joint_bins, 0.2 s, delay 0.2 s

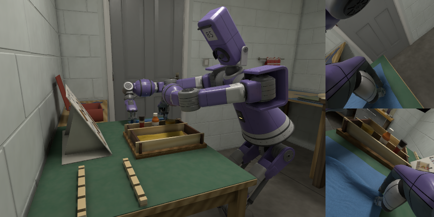R joints 106 42 -68 50 111 -90 -89, 591 -279 21, 0 0 -100, -8 100 0, 0, tips 15 40 123, 17 53 124, 7 45 63, -10 43 56. L joints 112 -13 -90 79 73 -54 9, 387 -299 23, 0 0 -100, -9 100 0, 0, tips 16 -40 123, 17 -54 124, 6 -45 63, -10 -43 56. Torso joints 336. Base. Camera 697 925 395, -23 -94 -23, -97 23 1

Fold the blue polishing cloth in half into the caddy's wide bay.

131 129 129 130 128 125 131 0 128 128 128 128 128 128 128 128 128 128 128 128 137 128 126 129 136 131 130 0 128 128 128 128 128 128 128 128 128 128 128 128 128 128 128 128
